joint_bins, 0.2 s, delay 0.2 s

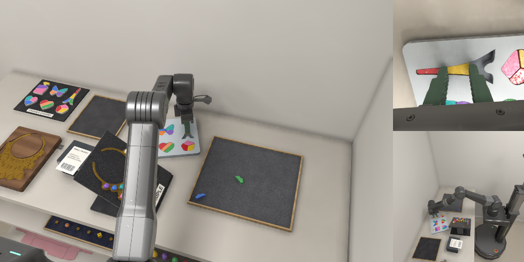R joints -13 71 40 -1 69 80, 769 100 32, 1 -1 -100, -91 -40 0, 27. Torso joints 509. Base. Camera -178 -249 1084, 65 21 -73, 29 -96 -2

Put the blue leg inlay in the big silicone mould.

131 111 161 128 112 57 62 128 128 128 128
